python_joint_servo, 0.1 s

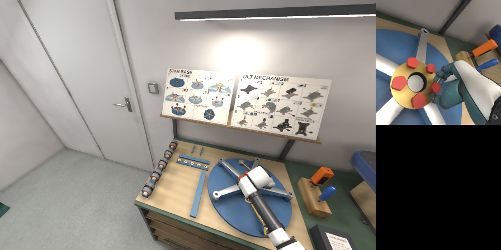R joints -2 28 94 -8 -80 75, 381 -488 114, 0 0 -100, 34 -94 0, 29, tips 14 25 124, 24 68 125, 6 68 125, -9 40 60, -22 39 54. Torso joints 437. Base. Head -13 35. Camera 77 -24 817, 80 -18 -58, -22 -98 0
arm.servo_j([-0.040, 0.488, 1.638, -0.136, -1.401, 1.308])
arm.gripper.move(0.029)
arm.move_thumb(0.014, 0.025, 0.124)
arm.move_index(0.024, 0.068, 0.125)
arm.move_middle(0.006, 0.068, 0.125)
arm.move_ring(-0.009, 0.040, 0.060)
arm.move_little(-0.022, 0.039, 0.054)
torso.move(0.437)
base.move(0.000, 0.000, 0.000)
head.move(-0.222, 0.614)

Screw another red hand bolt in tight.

arm.servo_j([-0.190, 0.638, 1.726, 0.081, -1.124, 1.028])
arm.move_thumb(0.015, 0.025, 0.124)
arm.move_ring(-0.010, 0.040, 0.063)
arm.move_little(-0.021, 0.039, 0.058)
